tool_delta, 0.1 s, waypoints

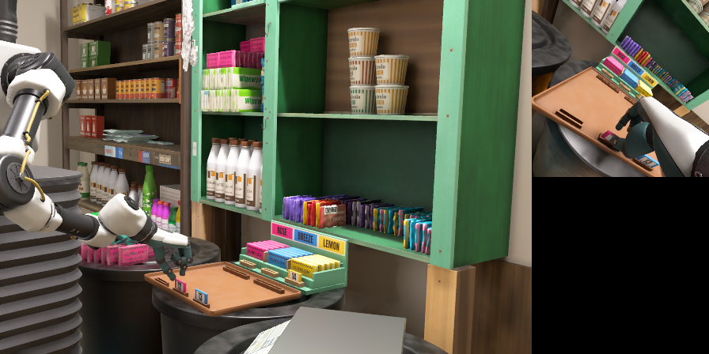R -207 393 1402, 20 97 15, 78 -25 57, 3, tips 15 34 124, 16 60 125, 6 43 74, -10 40 66, -22 39 60. Base. Camera 1087, 0 11 99, 100 -2 0

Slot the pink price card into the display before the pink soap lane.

R500501500501501500501t500500500i500499500m500501499r500500500l501500499 B501500500
